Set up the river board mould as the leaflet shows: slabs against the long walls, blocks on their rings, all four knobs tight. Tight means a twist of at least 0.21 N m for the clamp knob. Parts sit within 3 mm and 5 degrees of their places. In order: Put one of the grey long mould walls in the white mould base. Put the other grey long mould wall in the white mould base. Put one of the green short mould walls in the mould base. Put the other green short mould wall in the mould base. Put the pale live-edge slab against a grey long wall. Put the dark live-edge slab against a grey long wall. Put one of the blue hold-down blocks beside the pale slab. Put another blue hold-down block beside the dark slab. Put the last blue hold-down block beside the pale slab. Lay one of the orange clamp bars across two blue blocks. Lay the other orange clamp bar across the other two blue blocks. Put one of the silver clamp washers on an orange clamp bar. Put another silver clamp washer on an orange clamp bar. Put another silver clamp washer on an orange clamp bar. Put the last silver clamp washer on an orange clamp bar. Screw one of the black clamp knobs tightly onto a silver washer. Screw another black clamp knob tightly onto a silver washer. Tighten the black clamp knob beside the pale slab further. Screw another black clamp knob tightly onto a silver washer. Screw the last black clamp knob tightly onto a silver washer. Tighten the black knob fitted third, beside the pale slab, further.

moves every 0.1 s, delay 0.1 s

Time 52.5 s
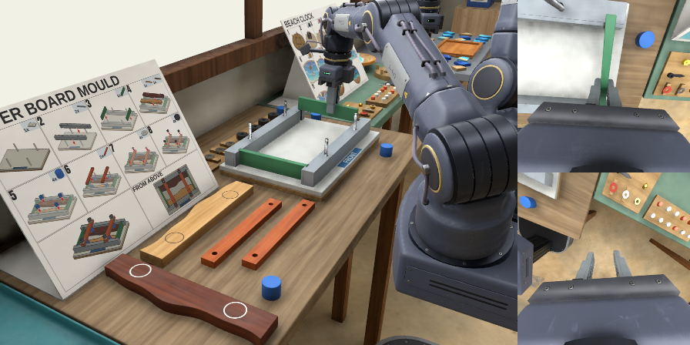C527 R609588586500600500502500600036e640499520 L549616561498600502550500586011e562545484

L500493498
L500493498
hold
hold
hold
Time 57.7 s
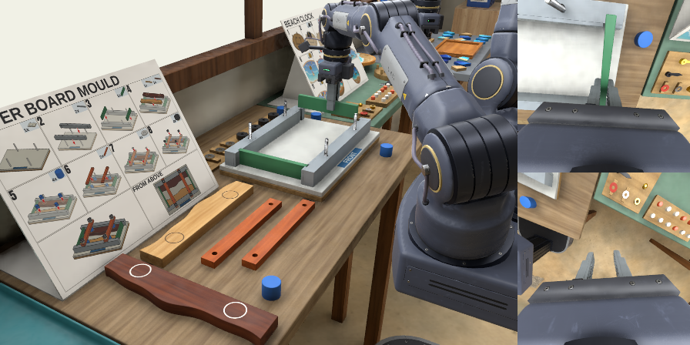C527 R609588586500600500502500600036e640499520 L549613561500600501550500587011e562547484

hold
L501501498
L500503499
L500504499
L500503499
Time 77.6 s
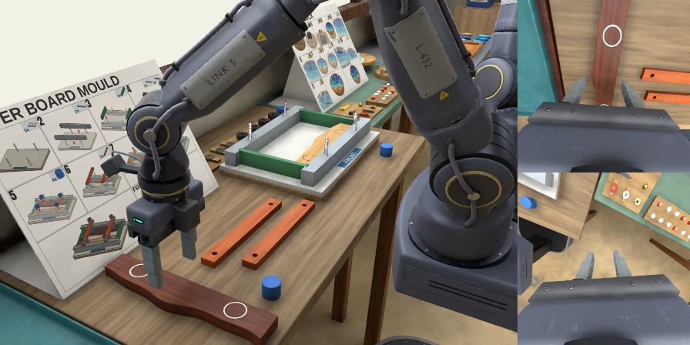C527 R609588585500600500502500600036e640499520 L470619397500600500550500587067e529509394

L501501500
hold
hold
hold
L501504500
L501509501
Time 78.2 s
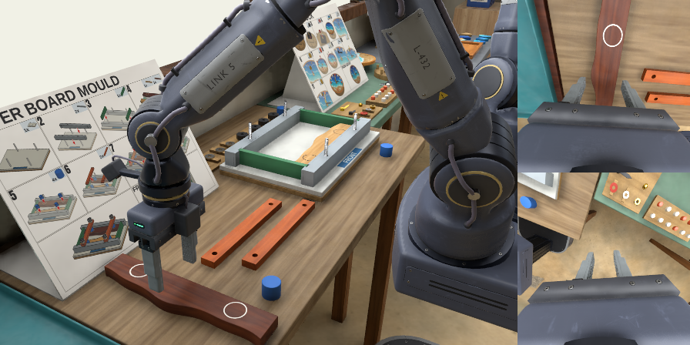C527 R609588585500600500502500600036e640499520 L470621396500600500550500587067e528509394

L501517501
L501520501500499500500
L501519500
L501513500
L501507500
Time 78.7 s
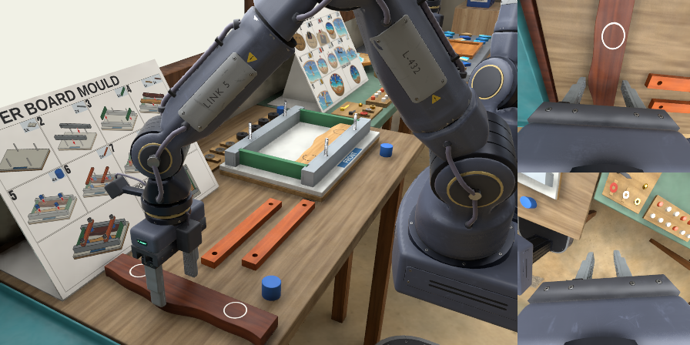C527 R609588585500600500502500600036e640499520 L470629397500600500549500587067e524513395

hold
hold
L500499499500500500460
L500499499500500500460
L501499500500500500460
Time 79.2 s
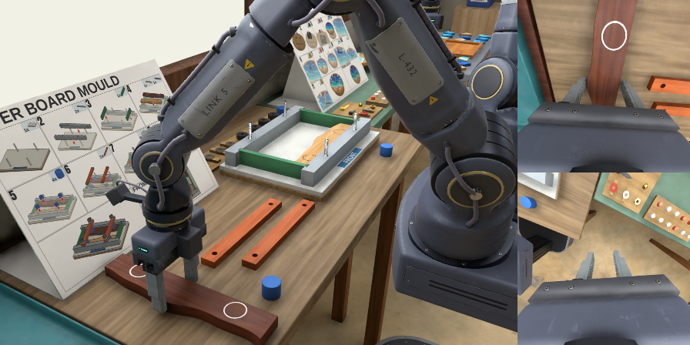C527 R609588585500600500502500600036e640499520 L470631397500600500549500587066e522514396

L501499500500500500460
L501498500500500501490
L500490499500500501490
L500480500500500500490
L501463500
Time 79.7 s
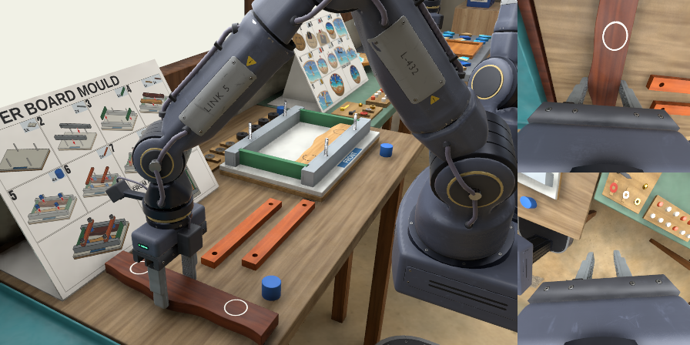C527 R609588585500600500502500600036e640499520 L470628397500600500549500587058e523513395

L502450503500499500500
L505445512500496500500
L509451523500492500500
L514465538500488500500
L519479549500484500500
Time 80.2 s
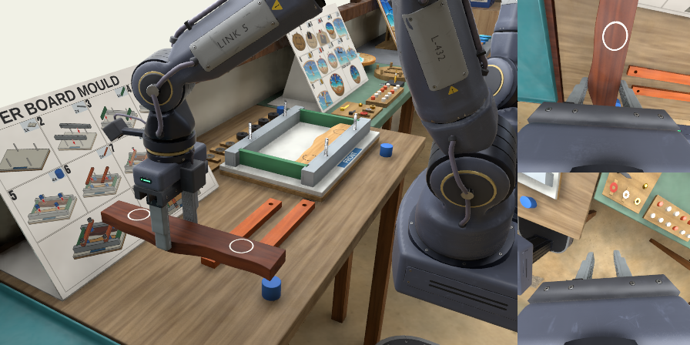C527 R609588585500600500502500600036e640499520 L472607402500600500544500590058e536504394

L521491553500482499500
L522496556501481500500
L522499555501481500500e504497521
L521499555500482500500e502498524
L522499556500481499500
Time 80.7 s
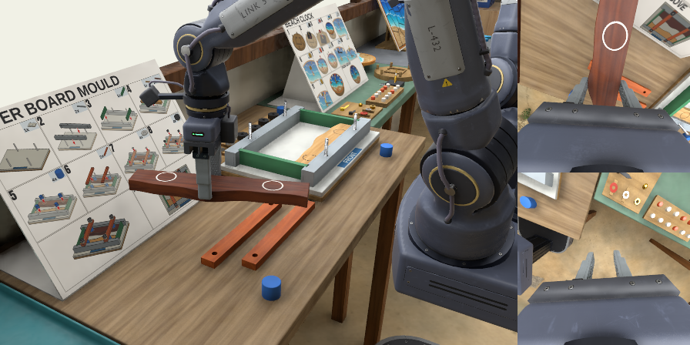C527 R609588585500600500502500600036e640499520 L482601432500600500511500599058e542501401

L521499555500481500500
L521499555501481500500
L522499556501481500500
L522499556501481500500
L521499555500481500500
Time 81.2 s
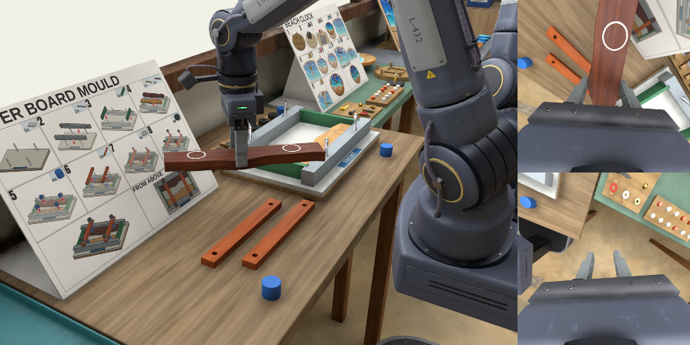C527 R609588585500600500502500600036e640499520 L492602458500600500480500598058e542501415

L521499555501481500500
L521499555501481500500
L521499554501482500500
L521499554500482500500
L521499555500481500500
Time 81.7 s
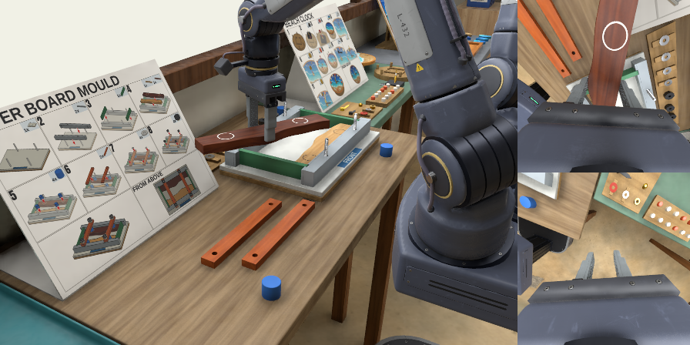C527 R609588586500600500502500600036e640499520 L503602490500600500446500584058e545504434

L521499554501481500500
L521499554501481500500
L520499553501482500500
L520504553501482500500
L518511548501484500500
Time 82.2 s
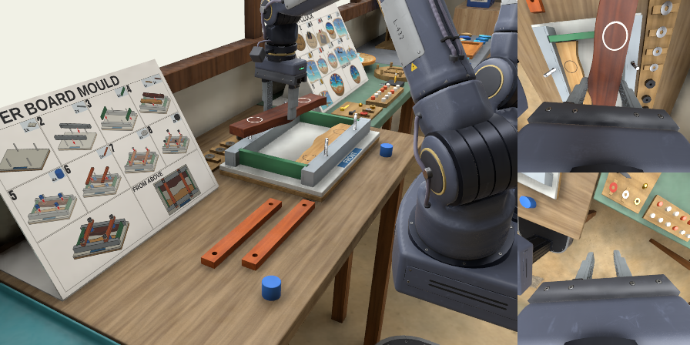C527 R609588586500600500502500600036e640499520 L514602518500600500421500561058e551513454

L513520533501489500500
L506525516501494500500
L501520504
L500512499
L500504498500500500500
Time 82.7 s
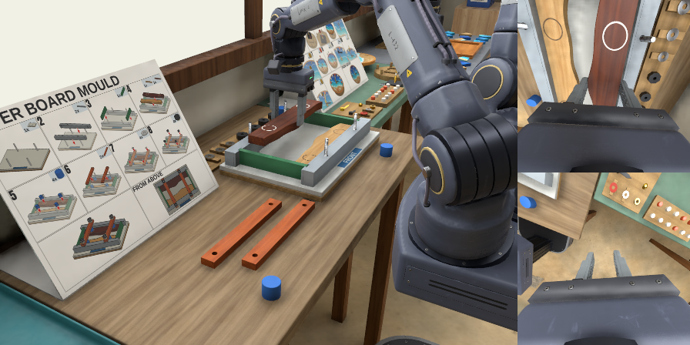C527 R609588586500600500502500600036e640499520 L518612531500600500413500549058e553523467

L501502498
L500500499
hold
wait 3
L500500498
L500501497
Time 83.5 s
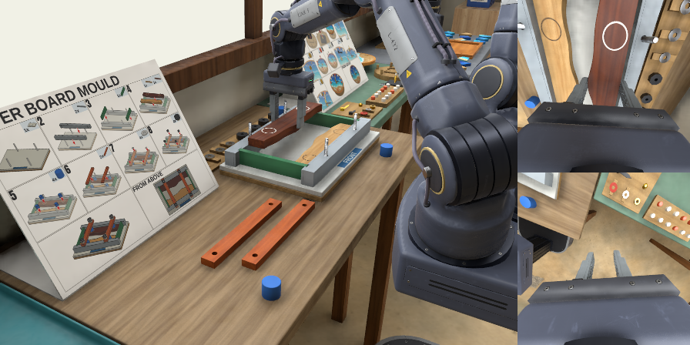C527 R609588586500600500502500600036e640499520 L518613531500600500413501549058e553524467

L500502497
L500502498
L501502499
L501502499
L501503499
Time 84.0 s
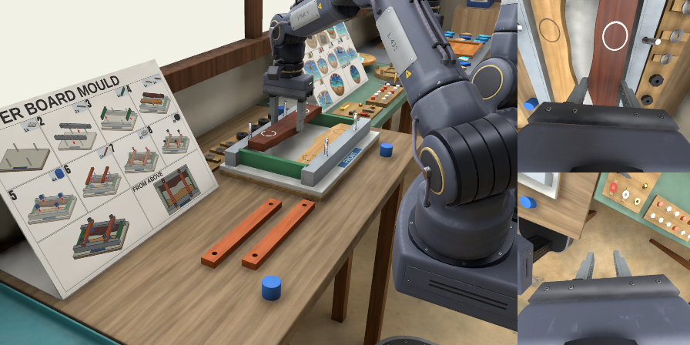C527 R609588586500600500502500600036e640499520 L518615530500600500413500549058e553524468

L500503498
hold
L500499499
hold
hold
L500503499
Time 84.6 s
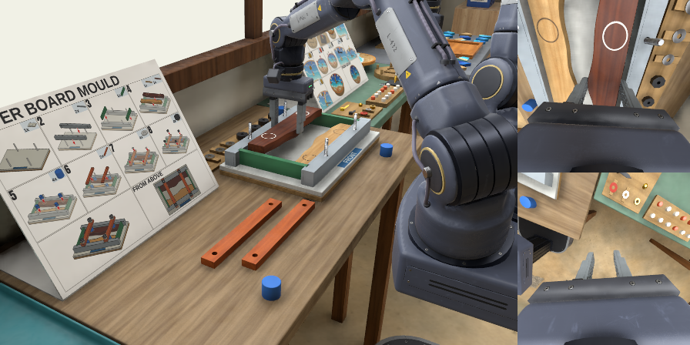C527 R609588586500600500502500600036e640499520 L518616530500600500413501549058e553525468

L500509499
L501514499
L501515499
L501512498
L500508498
